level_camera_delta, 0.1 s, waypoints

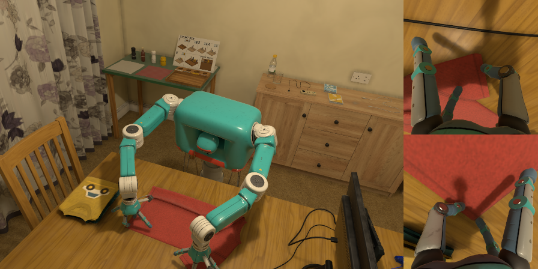R -235 1029 806, -1 100 0, -38 -1 -93, 31, tips 0 -22 123, 95 0 110, 0 22 123, -96 0 108. L 60 1023 607, -1 100 -1, -37 -1 -93, 51, tips 0 32 123, 90 0 114, 0 -32 123, -96 0 109. Base. Camera 1056, 4 56 83, 100 -7 0

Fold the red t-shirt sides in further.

R501506499500500500501t500500500i502500498m500500500r501500501 L503507501500500500499t500500501i505500495m500500500r500500500 B500500500
